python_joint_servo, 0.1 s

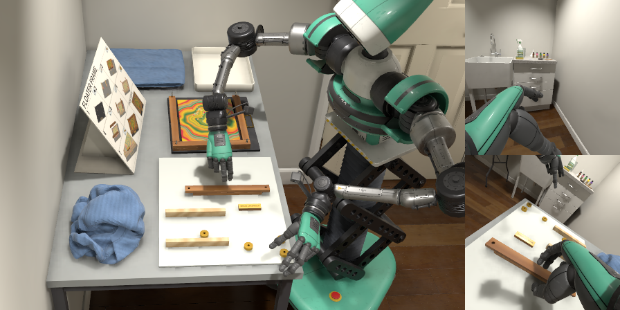R joints 82 49 -88 101 97 -49 -21, 479 -70 72, -10 4 -99, 38 93 0, 34, tips 15 22 125, 24 71 126, 6 71 125, -10 40 66, -21 39 60. L joints 88 74 -104 123 4 -82 153, 550 354 151, 74 -1 -67, -28 -91 -30, 96, tips 15 12 123, 24 -106 124, 6 -106 126, -10 -40 67, -21 -39 59. Torso joints 236. Base. Camera 1194 1164 1300, -40 -67 -63, -89 46 7
right.servo_j([1.424, 0.854, -1.534, 1.766, 1.685, -0.847, -0.370])
right.gripper.move(0.034)
right.move_thumb(0.015, 0.022, 0.125)
right.move_index(0.024, 0.071, 0.126)
right.move_middle(0.006, 0.071, 0.125)
right.move_ring(-0.010, 0.040, 0.066)
right.move_little(-0.021, 0.039, 0.060)
left.servo_j([1.539, 1.288, -1.817, 2.151, 0.065, -1.429, 2.662])
left.gripper.move(0.096)
left.move_thumb(0.015, 0.012, 0.123)
left.move_index(0.024, -0.106, 0.124)
left.move_middle(0.006, -0.106, 0.126)
left.move_ring(-0.010, -0.040, 0.067)
left.move_little(-0.021, -0.039, 0.059)
torso.move(0.236)
base.move(0.000, 0.000, 0.000)

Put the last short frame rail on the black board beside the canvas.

right.servo_j([1.405, 0.788, -1.545, 1.721, 1.641, -0.818, -0.340])
right.move_middle(0.006, 0.070, 0.125)
left.servo_j([1.540, 1.288, -1.817, 2.153, 0.065, -1.430, 2.662])
left.move_middle(0.006, -0.107, 0.126)
left.move_little(-0.021, -0.039, 0.060)
